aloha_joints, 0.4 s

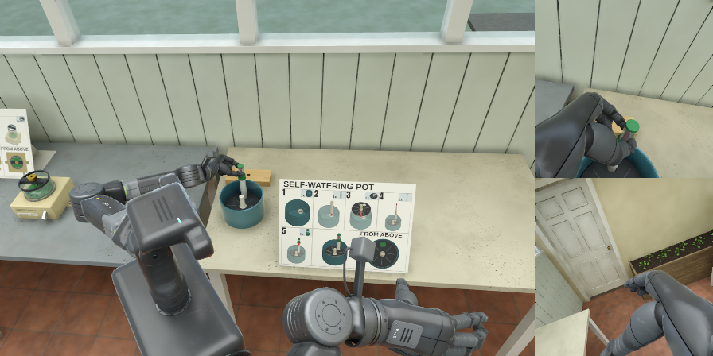R joints 30 130 26 127 -83 77 -48, 320 -311 595, 78 26 -56, 36 -93 7, 96, tips 15 -12 123, 21 106 124, 4 106 125, -13 107 122, -28 104 102. L joints 117 114 -130 115 25 -32 121, 400 548 176, 73 -30 -61, -41 -91 -4, 7, tips 17 -32 124, 15 -63 125, 7 -45 64, -10 -42 57, -22 -41 52. Torso joints 364. Base. Camera -38 -465 1173, 35 64 -69, 85 -53 -6
[2.041, 1.987, -2.260, 2.013, 0.430, -0.557, 2.111, 0.07, 0.017, -0.032, 0.124, 0.015, -0.063, 0.125, 0.007, -0.045, 0.064, -0.010, -0.042, 0.057, -0.022, -0.041, 0.052, 0.525, 2.264, 0.460, 2.223, -1.455, 1.348, -0.844, 1.00, 0.015, -0.012, 0.123, 0.021, 0.106, 0.124, 0.004, 0.106, 0.125, -0.013, 0.107, 0.122, -0.028, 0.104, 0.102, 0.364, 0.000, 0.000, 0.000]

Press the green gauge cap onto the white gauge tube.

[2.059, 1.988, -2.290, 2.006, 0.421, -0.556, 2.112, 0.00, 0.017, -0.050, 0.118, 0.018, -0.043, 0.118, 0.007, -0.045, 0.063, -0.010, -0.043, 0.056, -0.022, -0.042, 0.052, 0.520, 2.267, 0.461, 2.219, -1.455, 1.346, -0.844, 1.00, 0.015, -0.012, 0.123, 0.021, 0.106, 0.124, 0.004, 0.106, 0.125, -0.013, 0.107, 0.122, -0.028, 0.104, 0.102, 0.363, 0.000, 0.000, 0.000]
